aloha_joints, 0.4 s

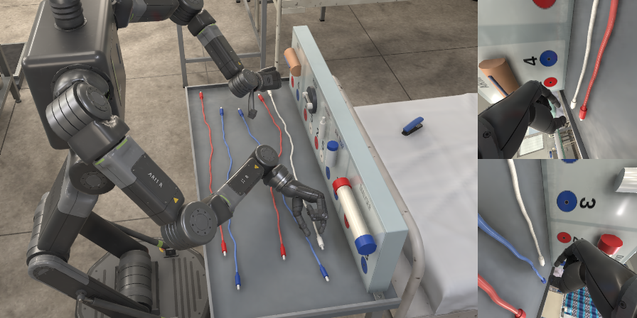R joints 36 25 -63 84 -21 -92 34, 514 -270 50, 4 -81 -59, 100 1 6, 10, tips 15 29 125, 15 64 125, 6 44 74, -10 40 66, -22 39 60. L joints 68 40 -111 86 10 -84 63, 513 387 50, 1 81 -58, -100 -2 -5, 10, tips 15 -29 125, 15 -64 125, 6 -44 75, -10 -40 66, -22 -39 59. Torso joints 379. Base. Camera 221 -1033 1064, 9 72 -69, 99 -14 -1
[1.183, 0.706, -1.946, 1.501, 0.171, -1.466, 1.100, 0.11, 0.015, -0.029, 0.125, 0.015, -0.064, 0.125, 0.006, -0.044, 0.075, -0.010, -0.040, 0.066, -0.022, -0.039, 0.059, 0.633, 0.431, -1.102, 1.470, -0.362, -1.610, 0.597, 0.10, 0.015, 0.029, 0.125, 0.015, 0.064, 0.125, 0.006, 0.044, 0.074, -0.010, 0.040, 0.066, -0.022, 0.039, 0.060, 0.379, 0.000, 0.000, 0.000]

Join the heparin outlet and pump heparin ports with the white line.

[1.192, 0.688, -1.970, 1.472, 0.184, -1.449, 1.115, 0.11, 0.015, -0.029, 0.125, 0.015, -0.065, 0.126, 0.006, -0.043, 0.074, -0.010, -0.040, 0.066, -0.021, -0.039, 0.059, 0.638, 0.419, -1.103, 1.433, -0.363, -1.587, 0.605, 0.11, 0.015, 0.029, 0.125, 0.015, 0.065, 0.125, 0.006, 0.044, 0.073, -0.010, 0.040, 0.066, -0.021, 0.039, 0.059, 0.378, 0.000, 0.000, 0.000]
